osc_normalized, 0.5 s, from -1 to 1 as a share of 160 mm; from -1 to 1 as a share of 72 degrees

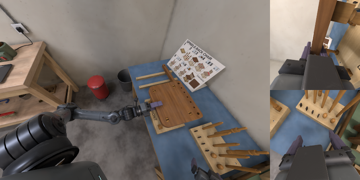R 409 -248 147, 60 -3 -80, 19 -97 18, 94. L 490 119 212, 87 -48 8, 7 -4 -100, 30. Base. Head 46 57. Camera 208 50 759, 38 39 -84, 72 -69 0

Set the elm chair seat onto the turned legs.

[0.000, 0.000, 0.000, 0.000, 0.000, 0.000, -1.00, -0.003, 0.000, -0.005, 0.006, 0.009, 0.000, 0.04, 0.000, 0.000, 0.000, 0.000, 0.000]
